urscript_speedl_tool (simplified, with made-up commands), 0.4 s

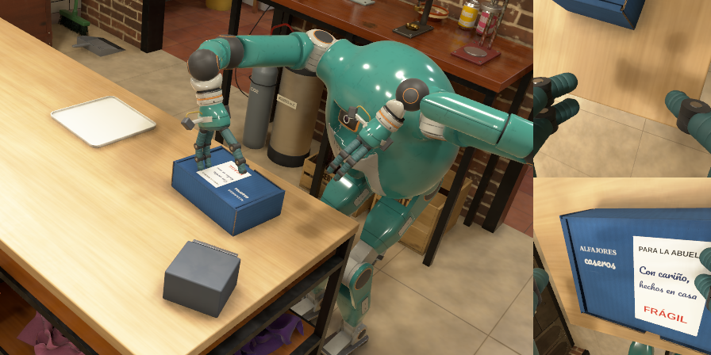R 15 789 1249, 30 90 -31, -62 43 65, 122, tips 0 -70 146, 12 69 147, -12 69 146. L 288 749 1232, -50 86 -8, 44 33 83, 70, tips 0 44 144, 12 -43 145, -12 -43 145. Base. Camera 1716, 8 54 84, 99 -15 0

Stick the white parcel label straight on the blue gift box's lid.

right: speedl(in_tool([-0.015, 0.017, -0.051, 0.00, 0.00, 0.00]), a=5)
right: rq_move(7)
right: set_thumb([0.000, 0.000, 0.000])
right: set_index([0.000, 0.000, 0.000])
right: set_middle([0.000, 0.000, 0.000])
left: speedl(in_tool([0.000, 0.000, 0.000, 0.00, 0.00, 0.00]), a=5)
left: rq_move(114)
left: set_thumb([0.000, 0.000, 0.000])
left: set_index([0.000, 0.000, 0.000])
left: set_middle([0.000, 0.000, 0.000])
set_base([0.000, 0.000, 0.000])
